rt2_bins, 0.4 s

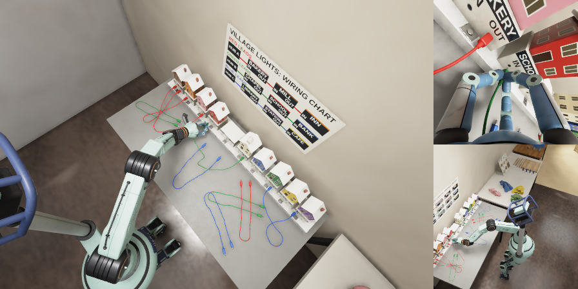R 700 289 61, 89 -8 -46, 15 -88 45, 4, tips 0 -12 145, 3 1 142, -11 8 146. Base. Camera 322 -143 1247, 27 23 -93, 74 -67 5

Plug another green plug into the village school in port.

0 135 128 128 128 128 128 255 128 128 128 128 128 128 128 128 128 128 128 128
